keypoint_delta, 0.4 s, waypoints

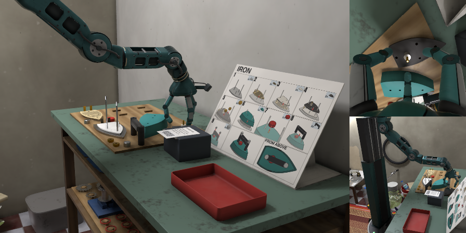R 35 385 1370, 3 100 -4, -61 -2 -79, 77, tips 0 -46 152, 40 23 153, -41 24 152. Base. Camera 440, 0 26 96, 100 -1 0

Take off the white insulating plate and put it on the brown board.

R435456502478501508519500494t500501500i500500500m501499500 B500500500
